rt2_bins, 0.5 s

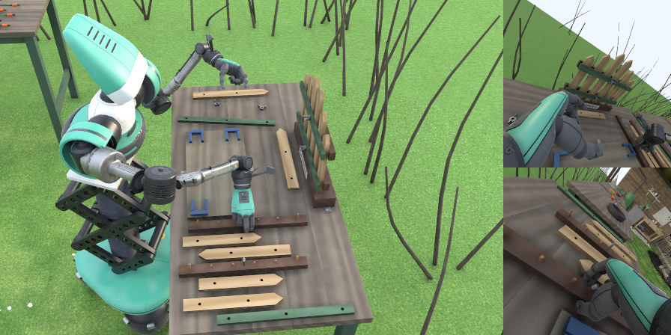R 568 -176 18, 0 0 -100, 29 -96 0, 34, tips 15 22 125, 24 71 126, 7 71 125, -10 40 66, -22 39 59. L 415 318 236, 29 -89 -36, -95 -32 3, 51, tips 15 -1 124, 16 -91 125, 6 -44 74, -10 -40 66, -21 -39 60. Base. Camera 759 -1283 1405, -12 70 -70, 98 19 2

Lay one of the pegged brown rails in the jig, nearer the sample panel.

0 128 128 128 128 128 128 211 129 138 126 127 123 127 127 125 127 128 128 126 129 128 126 128 128 128 128 128 128 161 128 122 128 128 134 128 128 128 128 128 128 128 128 128 128 128 128 128
